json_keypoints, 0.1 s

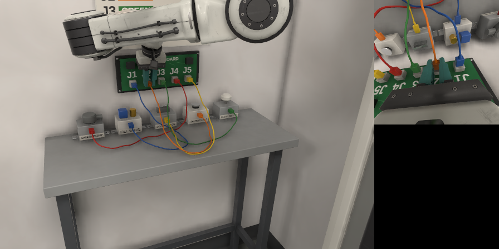R 889 56 1037, 35 -1 -94, 1 100 0, 17. Base. Camera -176 353 1371, 84 -35 -42, -38 -92 2
{"arm": {"points": [846.9, 56.3, 1149.7, 888.4, 37.0, 1037.3, 888.9, 74.0, 1037.2]}, "base": [0.0, 0.0, 0.000]}

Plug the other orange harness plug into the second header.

{"arm": {"points": [845.3, 55.8, 1149.3, 886.7, 31.1, 1036.8, 887.2, 79.0, 1036.7]}, "base": [-0.1, 0.0, 0.000]}
